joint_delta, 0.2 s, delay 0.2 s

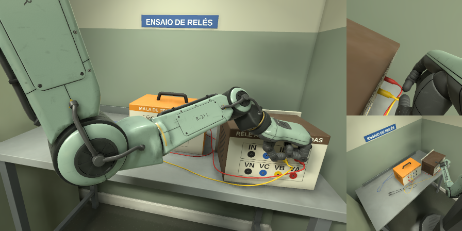R joints -12 7 93 -36 -54 58, 696 40 987, 39 1 -92, 78 -54 32, 2, tips 21 41 128, 24 69 131, 8 54 77, -13 51 69. Torso joints 814. Base. Camera 173 -282 1271, 39 87 -31, 92 -40 4

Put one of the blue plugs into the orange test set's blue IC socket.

R529471550531498457507t501497500i499507500m499499511r500497509 B500500500
